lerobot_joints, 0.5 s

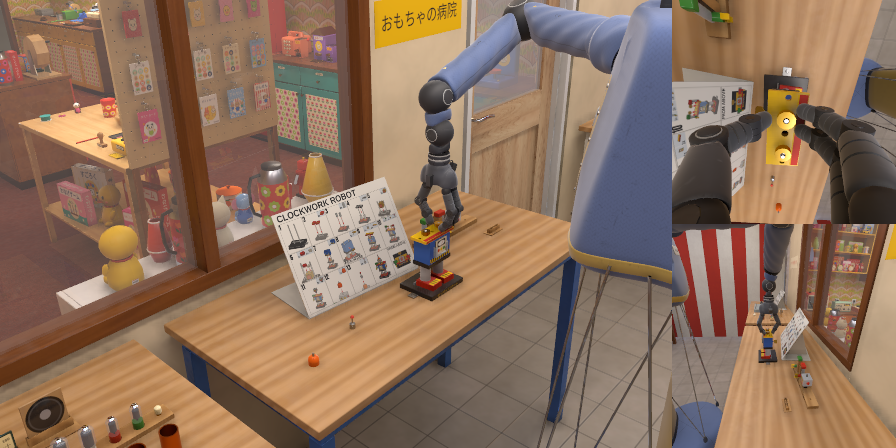R joints 95 51 -116 125 -70 -10 -1, 575 -266 199, 0 0 -100, -96 29 0, 31, tips 0 -27 176, 15 25 178, -15 26 178. Torso joints 898. Base. Camera 20 1373 1000, 43 -80 -42, -89 -46 -5
{"j1.pos": 95.3, "j2.pos": 50.5, "j3.pos": -115.7, "j4.pos": 125.4, "j5.pos": -70.2, "j6.pos": -9.7, "j7.pos": -0.7, "grip.pos": 20, "thumb_x.pos": 0.0, "thumb_y.pos": -27.4, "thumb_z.pos": 176.3, "index_x.pos": 15.2, "index_y.pos": 25.5, "index_z.pos": 178.0, "middle_x.pos": -15.2, "middle_y.pos": 25.9, "middle_z.pos": 178.4, "t1.pos": 898.1, "forward.pos": 0.0, "left.pos": 0.0, "turn_left.pos": 0.0}

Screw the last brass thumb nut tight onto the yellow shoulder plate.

{"j1.pos": 98.2, "j2.pos": 49.5, "j3.pos": -118.6, "j4.pos": 125.9, "j5.pos": -68.7, "j6.pos": -8.8, "j7.pos": -53.0, "grip.pos": 20, "thumb_x.pos": 0.0, "thumb_y.pos": -27.2, "thumb_z.pos": 176.1, "index_x.pos": 15.2, "index_y.pos": 24.9, "index_z.pos": 178.0, "middle_x.pos": -15.2, "middle_y.pos": 26.1, "middle_z.pos": 178.4, "t1.pos": 892.2, "forward.pos": 0.0, "left.pos": 0.0, "turn_left.pos": 0.0}
